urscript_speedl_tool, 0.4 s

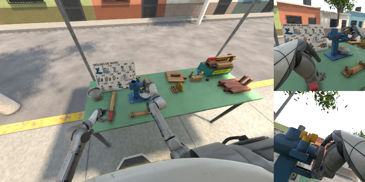R 69 585 580, -44 46 77, -4 -87 50, 50, tips 11 6 134, 17 95 136, 7 49 67, -11 46 60. L -205 637 313, 63 72 30, 5 34 -94, 20, tips 14 -25 134, 17 -76 135, 7 -47 80, -10 -43 71. Base. Head -12 49. Camera 758, 0 75 66, 100 0 0

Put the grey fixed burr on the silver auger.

speedl(in_tool([0.022, -0.002, 0.005, 0.00, 0.00, 0.00]), a=5) # right
rq_move(170) # right
set_thumb([0.000, 0.000, 0.000]) # right
set_index([0.000, 0.000, 0.000]) # right
set_middle([0.000, 0.000, 0.000]) # right
set_ring([0.000, 0.000, 0.000]) # right
speedl(in_tool([0.000, 0.000, 0.000, 0.00, 0.00, 0.00]), a=5) # left
rq_move(206) # left
set_thumb([0.000, 0.000, 0.000]) # left
set_index([0.000, 0.000, 0.000]) # left
set_middle([0.000, 0.000, 0.000]) # left
set_ring([0.000, 0.000, 0.000]) # left
set_base([0.000, 0.000, 0.000])
set_head([0.00, 0.00])
